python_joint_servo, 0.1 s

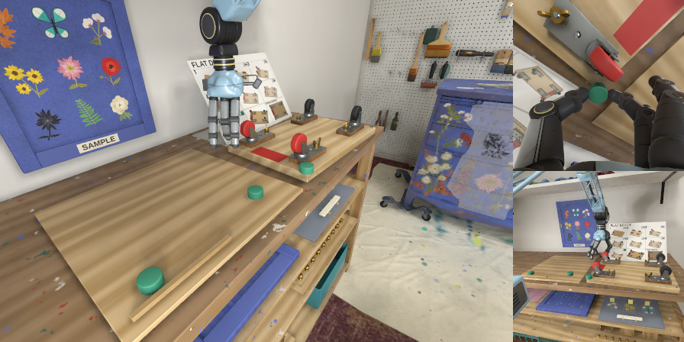R joints 36 50 18 83 -14 50 -129, 770 -286 73, 1 2 -100, -41 91 1, 30, tips 0 -28 175, 30 94 176, 0 25 177, -30 95 176. Torso joints 497. Base. Camera 357 304 321, 42 -77 -48, -89 -46 -4
arm.servo_j([0.620, 0.876, 0.308, 1.445, -0.252, 0.873, -2.250])
arm.gripper.move(0.030)
arm.move_thumb(0.000, -0.028, 0.175)
arm.move_index(0.030, 0.094, 0.176)
arm.move_middle(0.000, 0.025, 0.177)
arm.move_ring(-0.030, 0.095, 0.176)
torso.move(0.497)
base.move(0.000, 0.000, 0.000)

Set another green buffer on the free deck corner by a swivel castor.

arm.servo_j([0.623, 0.879, 0.307, 1.453, -0.254, 0.864, -2.251])
arm.gripper.move(0.015)
arm.move_thumb(0.000, -0.017, 0.172)
arm.move_middle(0.000, 0.008, 0.172)
arm.move_ring(-0.030, 0.094, 0.177)
